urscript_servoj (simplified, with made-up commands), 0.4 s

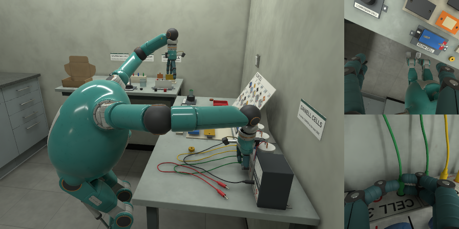R joints 121 95 -98 75 -60 77 112, 559 -465 31, 15 23 -96, 31 91 27, 3, tips 0 -12 129, 12 7 130, -12 9 131. L joints 145 81 -78 97 -58 113 -35, 437 249 242, -1 0 -100, 0 -100 0, 126, tips 0 75 145, 12 -74 147, -12 -74 147. Torso joints 380. Base. Camera 123 -1148 535, 21 91 -37, 98 -22 0
right: servoj([2.1080, 1.6506, -1.7072, 1.3108, -1.0396, 1.3438, 1.9463])
right: rq_move(250)
right: set_thumb([0.000, -0.012, 0.129])
right: set_index([0.012, 0.007, 0.130])
right: set_middle([-0.012, 0.009, 0.131])
left: servoj([2.5313, 1.4089, -1.3591, 1.7000, -1.0092, 1.9800, -0.6082])
left: rq_move(0)
left: set_thumb([0.000, 0.075, 0.145])
left: set_index([0.012, -0.074, 0.147])
left: set_middle([-0.012, -0.074, 0.147])
set_torso([0.380])
set_base([0.000, 0.000, 0.0000])

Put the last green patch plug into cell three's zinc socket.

right: servoj([2.1126, 1.6453, -1.7025, 1.2981, -1.0388, 1.3519, 1.9451])
right: rq_move(207)
right: set_thumb([0.000, -0.022, 0.131])
right: set_index([0.012, 0.021, 0.131])
right: set_middle([-0.012, 0.021, 0.131])
